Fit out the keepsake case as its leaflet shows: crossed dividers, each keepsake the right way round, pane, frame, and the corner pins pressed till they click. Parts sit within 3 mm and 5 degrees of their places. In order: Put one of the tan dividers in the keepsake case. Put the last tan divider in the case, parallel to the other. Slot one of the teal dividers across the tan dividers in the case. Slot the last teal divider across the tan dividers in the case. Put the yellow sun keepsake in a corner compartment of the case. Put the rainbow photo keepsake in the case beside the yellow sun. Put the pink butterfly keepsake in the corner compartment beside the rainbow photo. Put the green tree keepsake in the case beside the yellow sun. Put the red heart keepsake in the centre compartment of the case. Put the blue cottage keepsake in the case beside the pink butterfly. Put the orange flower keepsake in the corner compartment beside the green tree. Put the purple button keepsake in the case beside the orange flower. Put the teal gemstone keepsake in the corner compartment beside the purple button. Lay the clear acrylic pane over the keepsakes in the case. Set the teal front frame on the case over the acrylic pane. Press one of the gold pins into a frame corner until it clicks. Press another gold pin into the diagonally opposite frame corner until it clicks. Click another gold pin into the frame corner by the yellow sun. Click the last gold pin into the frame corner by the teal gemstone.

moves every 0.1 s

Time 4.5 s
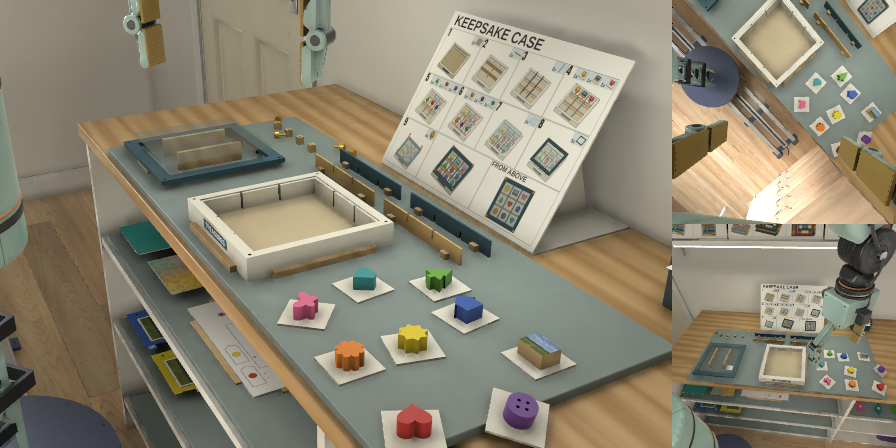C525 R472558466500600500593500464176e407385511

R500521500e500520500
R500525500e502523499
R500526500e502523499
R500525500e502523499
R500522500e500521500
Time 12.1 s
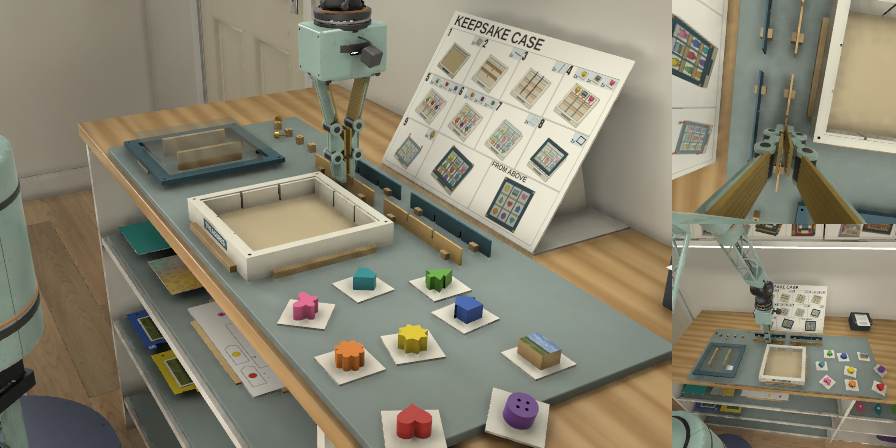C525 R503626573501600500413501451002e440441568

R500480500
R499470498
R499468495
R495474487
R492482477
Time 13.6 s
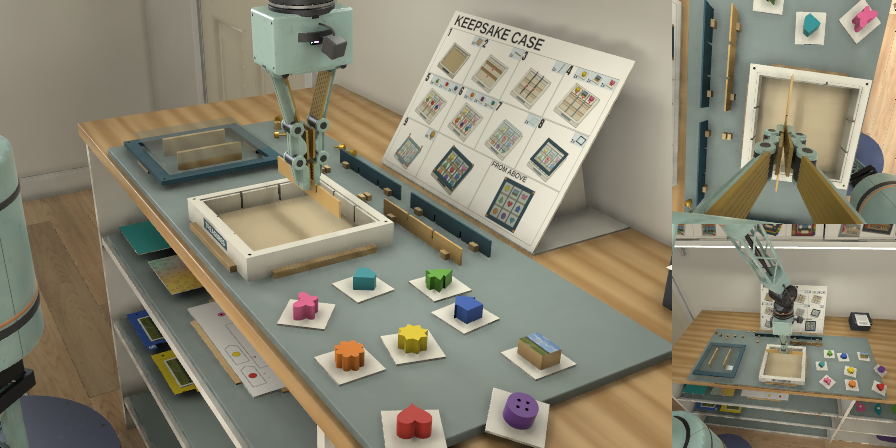C525 R489613533501600501413501452002e424431544

R500510499
hold
hold
R500500500
hold
hold
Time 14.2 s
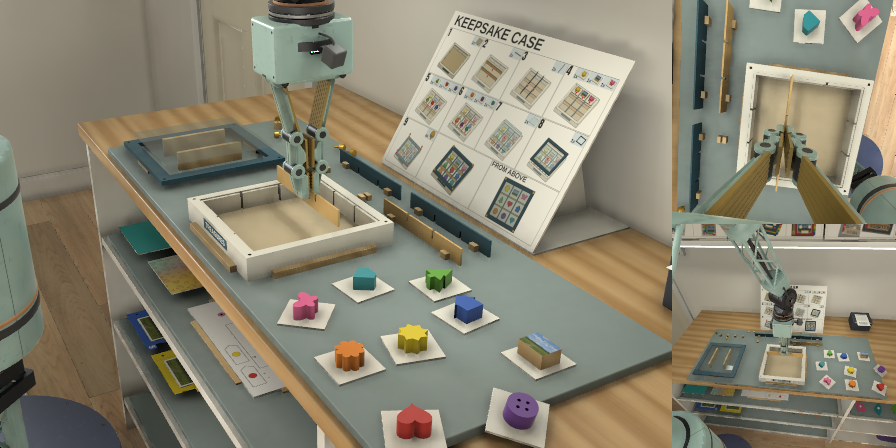C525 R489616533501600500413501451002e426432544

R500501499499500499500
R500503499498500499500
R499504499
R499503500
R499502501
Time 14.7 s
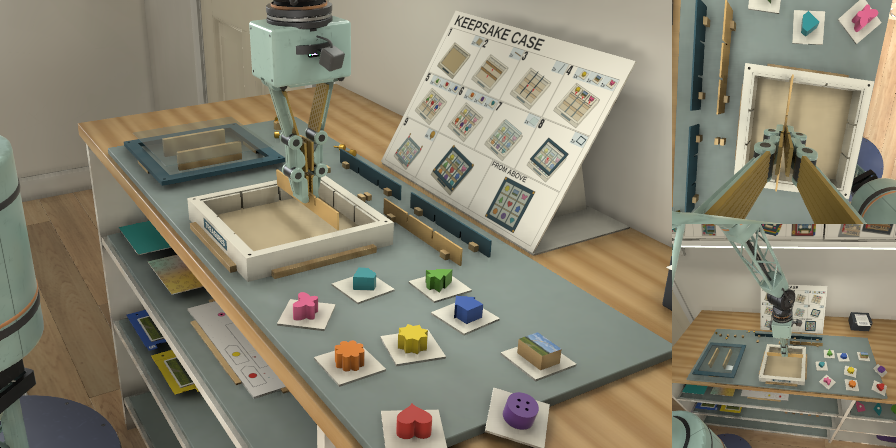C525 R489617532501600498413501451002e426432544

R499501503
R499501503
R499501502
R499502501502500501500
R499503500
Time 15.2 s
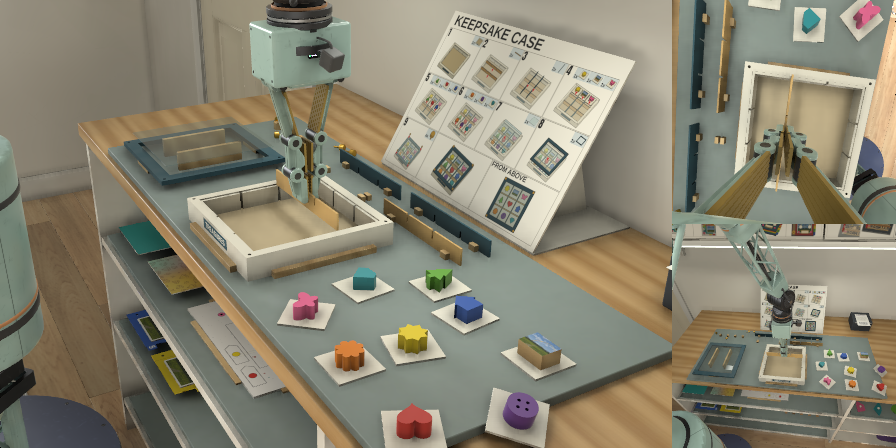C525 R489618533501600500413500451002e426432544

R500503500502500501500
R501502500
hold
R502503500
R503503501
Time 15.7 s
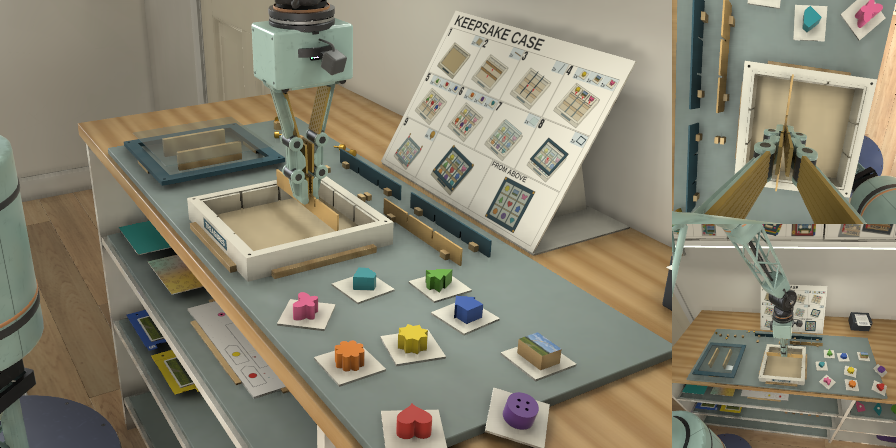C525 R489618533500600500413500451002e427433544

hold
R502502500
R502500500500500499500
R500501500
R499502499
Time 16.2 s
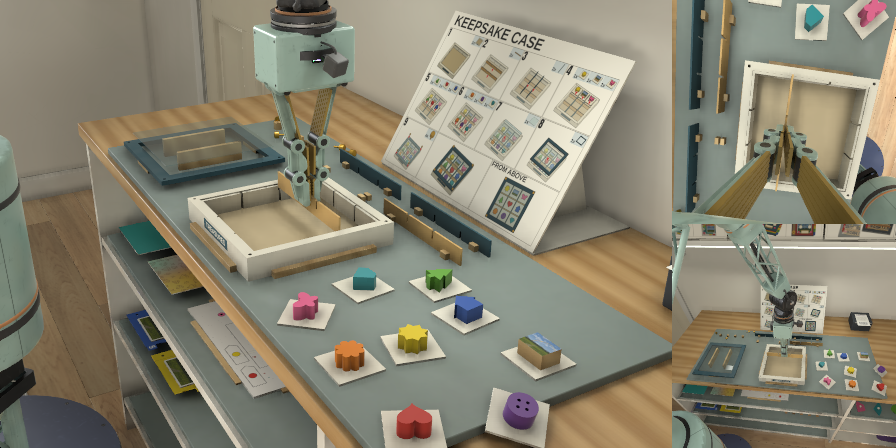C525 R489619533500600501413500451002e428434543

hold
hold
hold
R500506500
R500512500
R500515500
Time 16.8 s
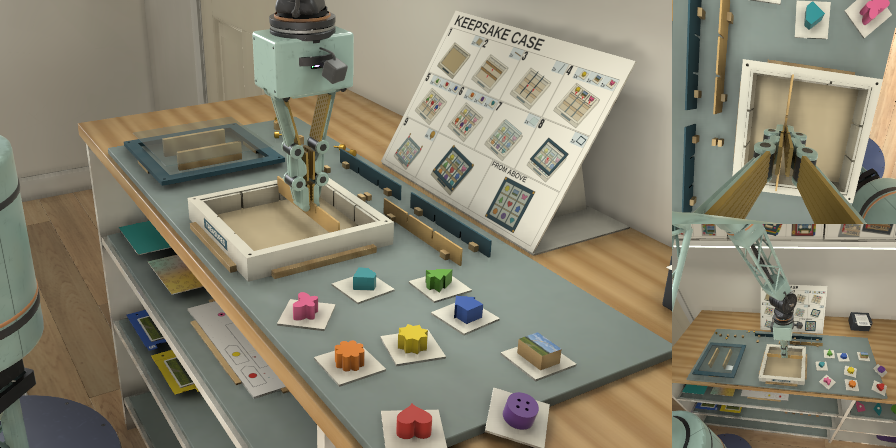C525 R489621533500600501413500451002e430435543

R499512500
R500507500
hold
R500501500
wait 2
R499501500500500500510
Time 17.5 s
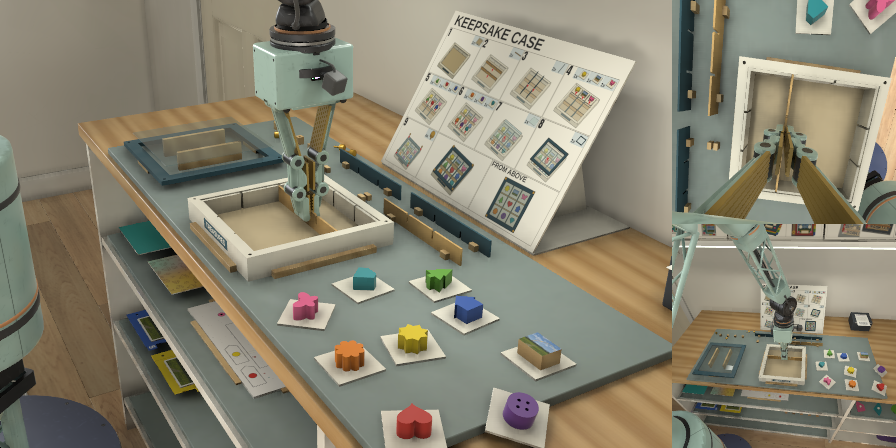C525 R489625533500600501413501451002e432437542

R499501500500500500508
hold
hold
R500500500
hold
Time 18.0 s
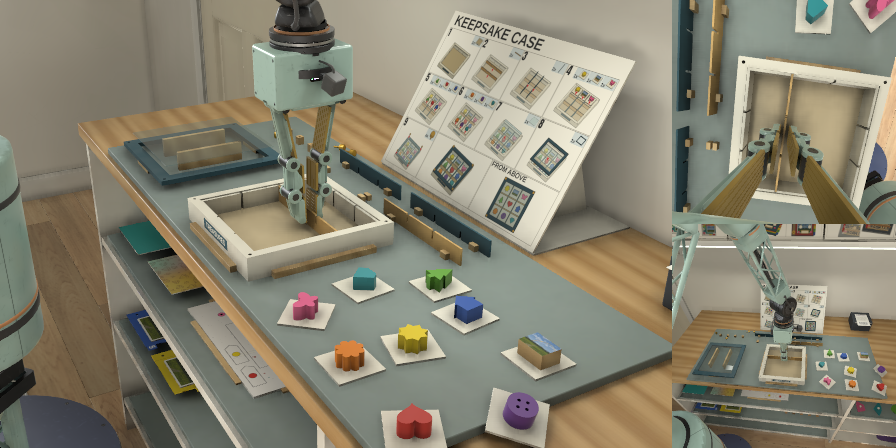C525 R489625533500600501413501451014e433437542

R500493500499500500516
R500480500
R503471499500500500500
R508472498
R520481495
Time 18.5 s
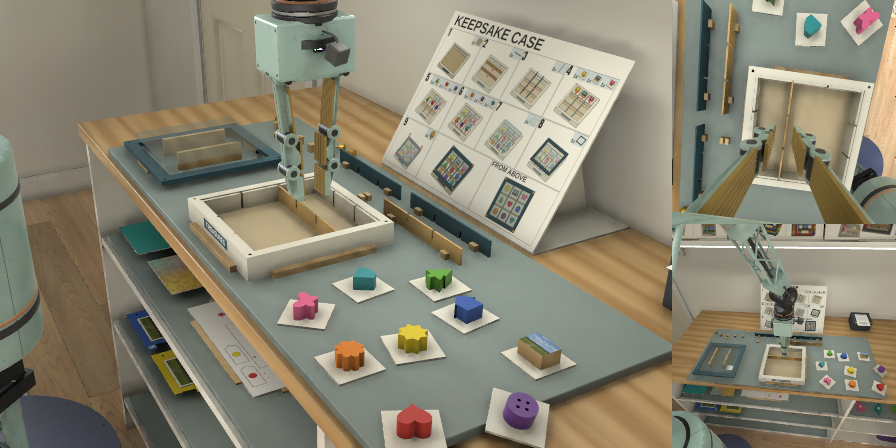C525 R491614532501600500413501451030e426432544

R533490492
R545497489
R551500489
R553500488
R553501488
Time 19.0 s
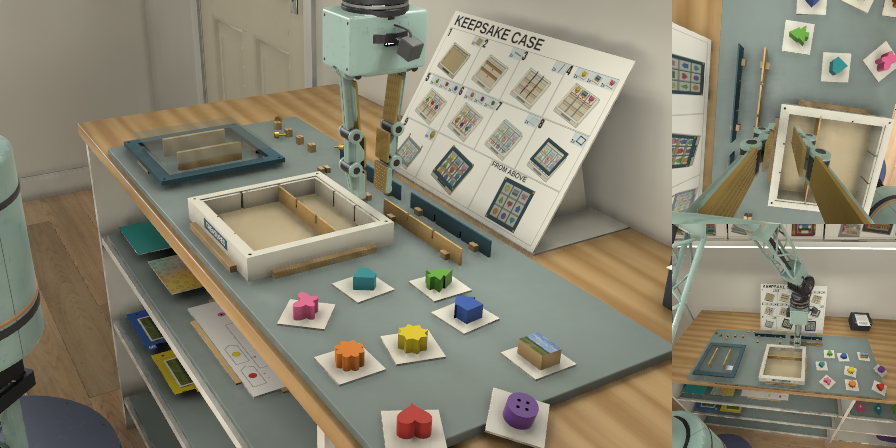C525 R513612527499600500413499451030e436439541

R548502489
R540504491
R527508494
R516513497
R507512499
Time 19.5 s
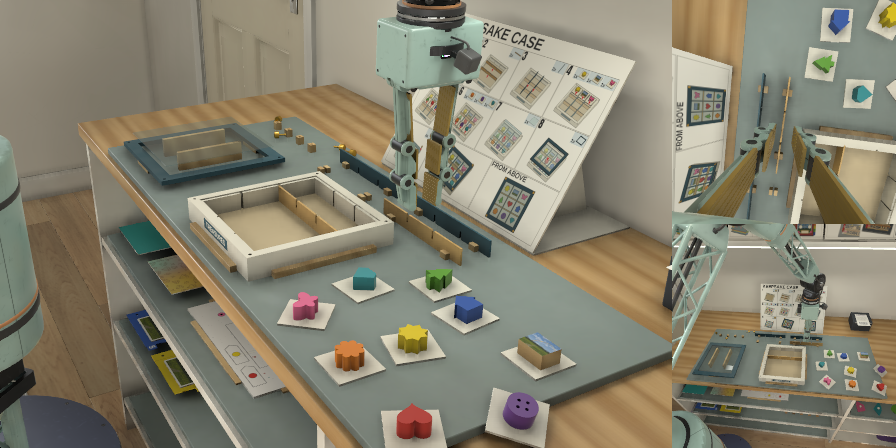C525 R531616523499600501413499451030e447449539

R502507500
hold
hold
hold
R500511500500500499484
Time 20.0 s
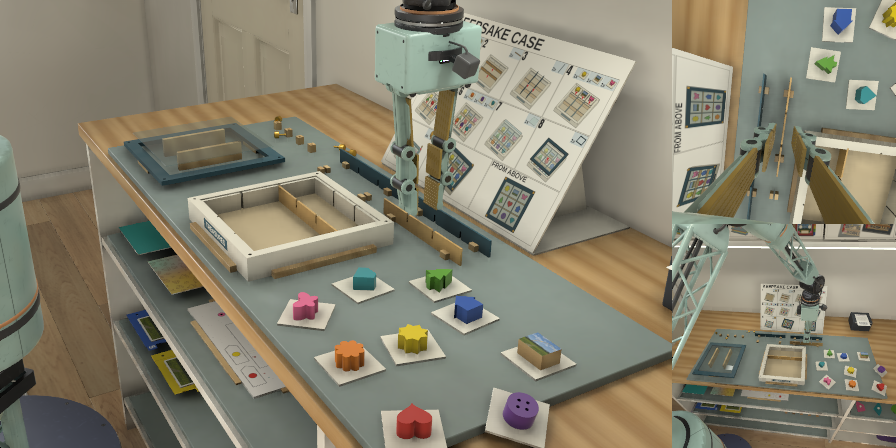C525 R531617523500600500413500451030e447450539

R500521500
R500525500
R500518500
R500510500
hold
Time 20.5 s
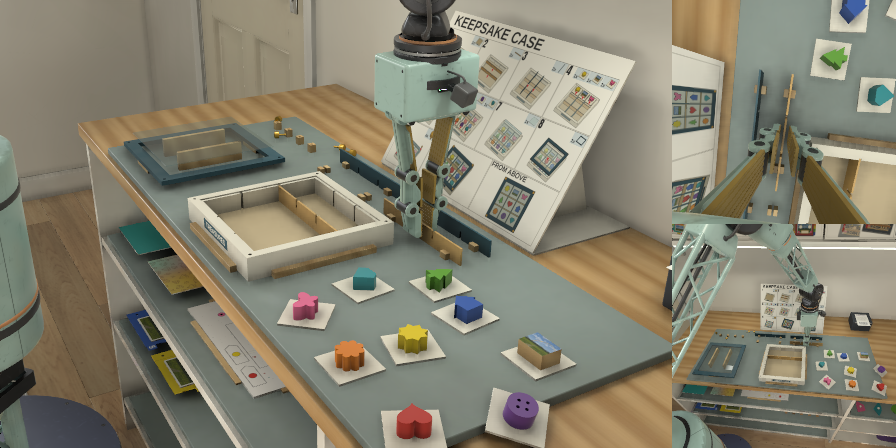C525 R531626523500600500413501451014e452454538

hold
R500500500500500500486
R500500500
hold
hold
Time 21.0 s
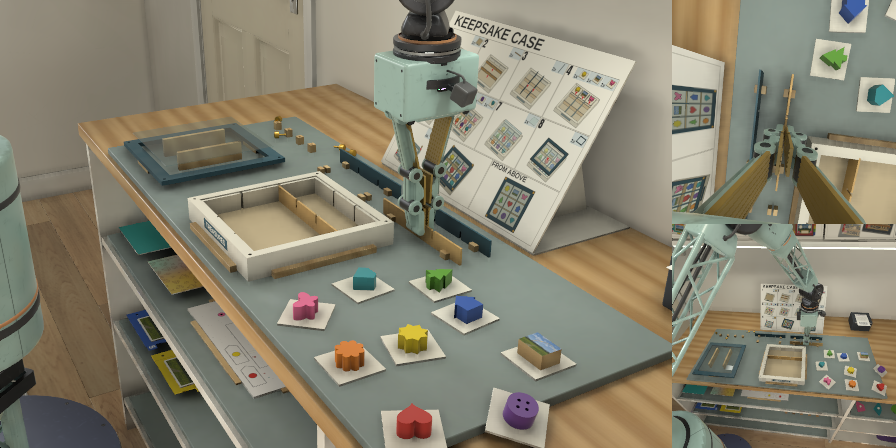C525 R531626523501600500413501451002e452454538

hold
hold
R500490500
R500479500
R498469500
R494469500
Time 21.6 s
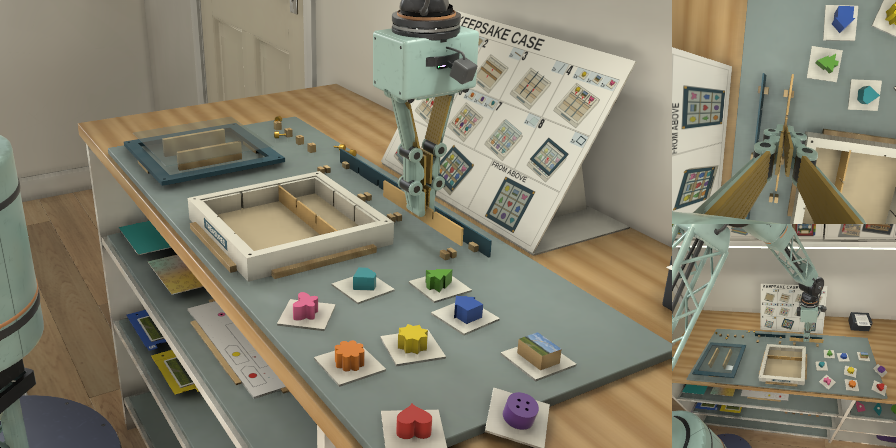C525 R530617523501600500413501451002e448450538

R484474500
R473483501
R462493501
R453498502
R448500501500500501500
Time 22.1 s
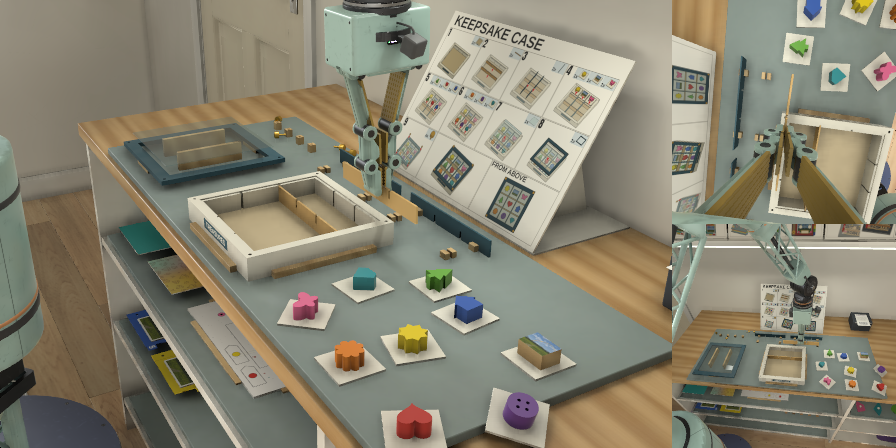C525 R512610524503600500413502451002e435439539

R447500501
R447500501
R448500502
R450500502
R454501502
